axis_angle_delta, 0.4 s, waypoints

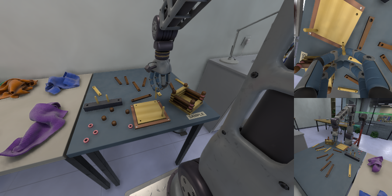R 712 -45 97, 0 0 -100, 92 38 0, 4, tips 18 -8 146, 18 13 146, -18 6 145, -18 -6 145. Base. Head -20 39. Camera 330 161 375, 73 -27 -63, -34 -94 0

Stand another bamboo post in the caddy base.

position: -0.1 0.4 -1.3; rotation: 0.65 0.55 0.52 0.3; gripper: 0.0; thumb: 0.0 1.0 -0.5; index: 0.0 -1.5 -0.7; middle: 0.0 -1.2 -0.6; ring: 0.0 1.2 -0.6
base: 0.0 0.0 0.0
